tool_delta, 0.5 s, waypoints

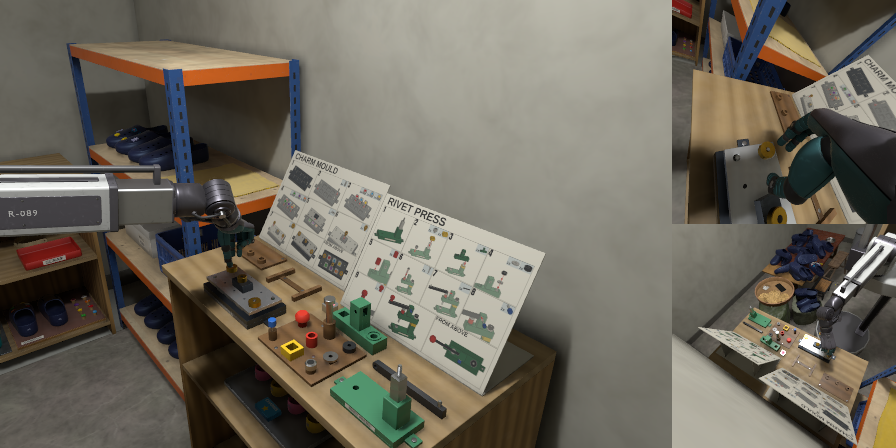R -257 608 1157, 1 100 -1, 10 1 99, 41, tips 14 19 122, 24 75 123, 6 76 123, -9 32 78, -18 33 70. Base. Camera 704, 0 40 91, 100 -1 0

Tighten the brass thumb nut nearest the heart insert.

R513522538499501470501t500499500i500500500m500500500r500500499l501500500
